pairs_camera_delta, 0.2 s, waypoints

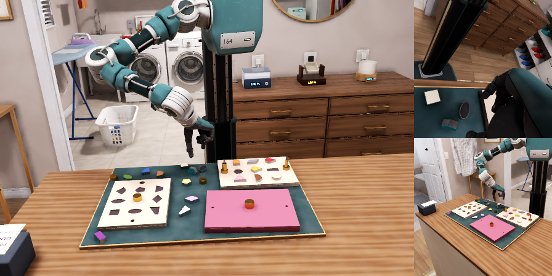R -32 38 1221, 5 92 39, 54 -35 77, 36, tips 15 12 125, 15 82 126, 6 44 75, -10 40 66, -21 39 60. Base. Camera 1495, -4 -92 -39

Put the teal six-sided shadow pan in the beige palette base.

position x=-11 y=+25 z=+19 rotation rx=-0.1 ry=-6.4 rz=-2.5 grip=+1 thumb thumb_x=+0 thumb_y=+0 thumb_z=+0 index index_x=+0 index_y=+0 index_z=+0 middle middle_x=+0 middle_y=+0 middle_z=+0 ring ring_x=+0 ring_y=+0 ring_z=+0 little little_x=+0 little_y=+0 little_z=+0 | base forward=+0 left=+0 turn_left=+0.0
